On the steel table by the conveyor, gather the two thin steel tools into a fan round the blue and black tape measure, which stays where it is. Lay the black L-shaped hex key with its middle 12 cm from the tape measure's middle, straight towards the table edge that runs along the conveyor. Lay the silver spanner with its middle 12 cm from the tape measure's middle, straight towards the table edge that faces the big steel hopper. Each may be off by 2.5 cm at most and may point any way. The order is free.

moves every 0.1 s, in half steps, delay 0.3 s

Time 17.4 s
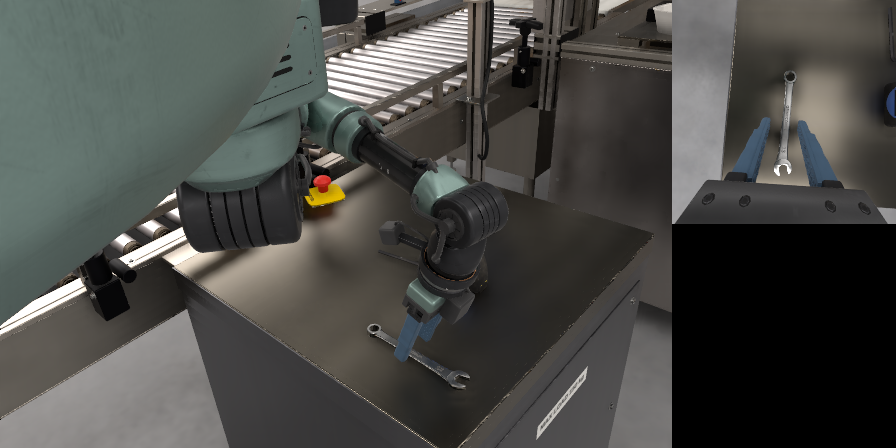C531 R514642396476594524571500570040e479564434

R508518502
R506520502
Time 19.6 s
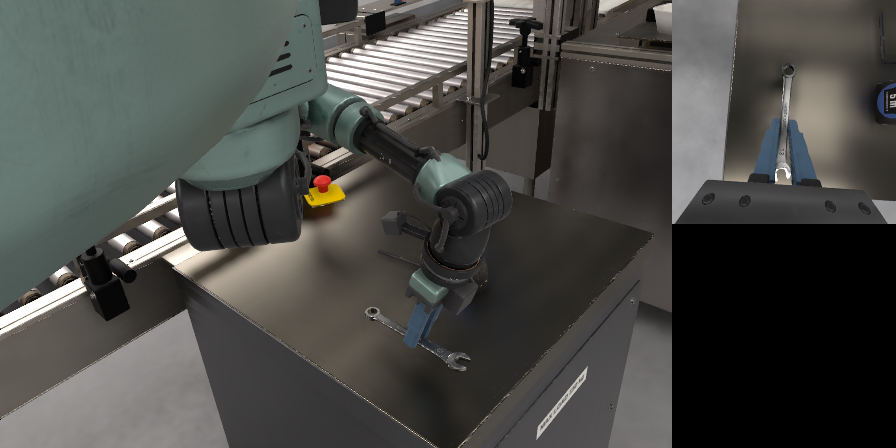C531 R515638396476594524571500570013e480562434

R504476504
R510452512e496436502
R524440532e490424500
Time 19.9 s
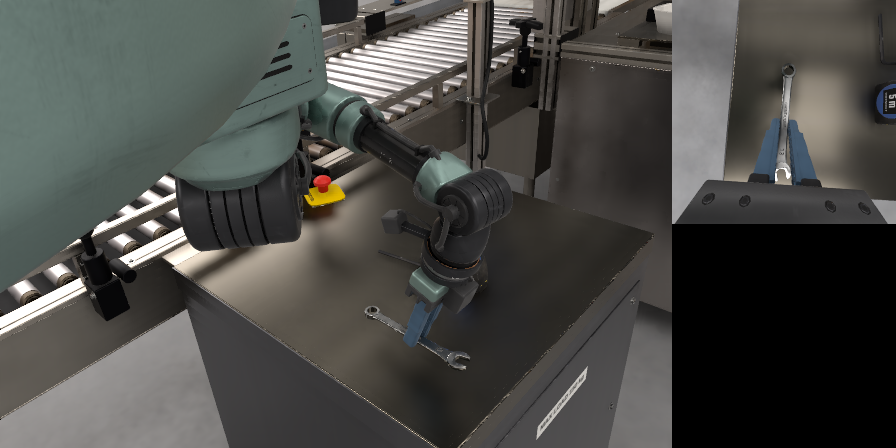C531 R515638396476594524571500570013e480561434

R540438552500500500500e486448496
R552450568e486468498
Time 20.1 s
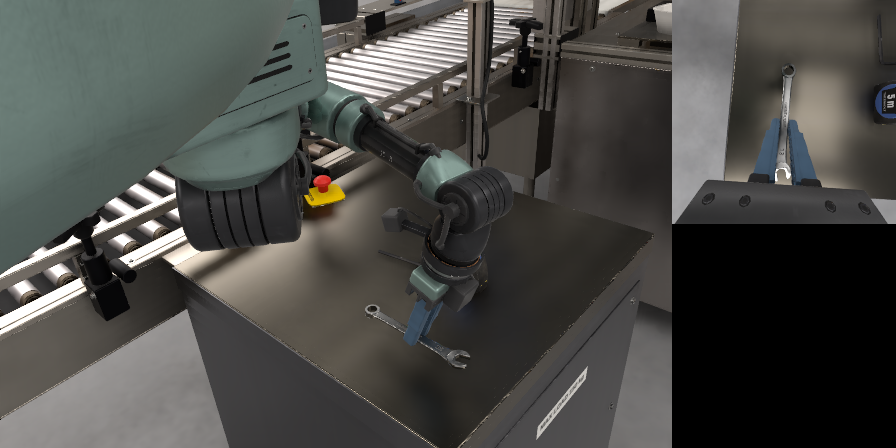C531 R515636396476594525571500570013e480560434

R562464580e498478498
R566478586e512490498
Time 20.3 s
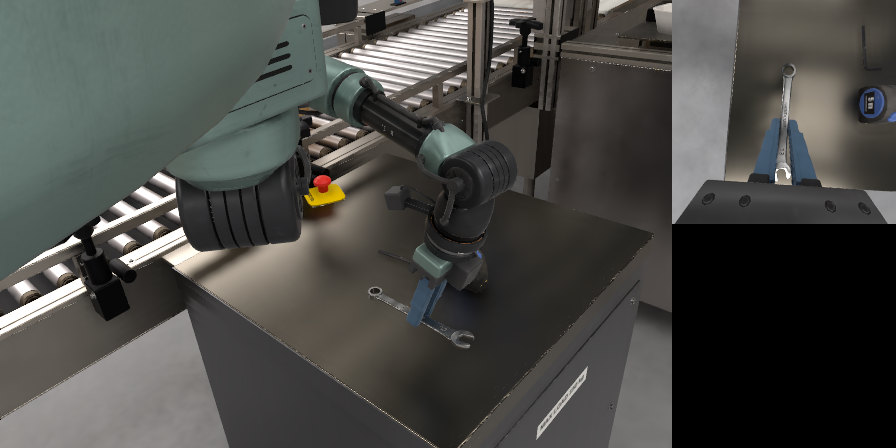C531 R518629399476594525571500570013e479552434

R568488588e522496498
R568494590e528500498
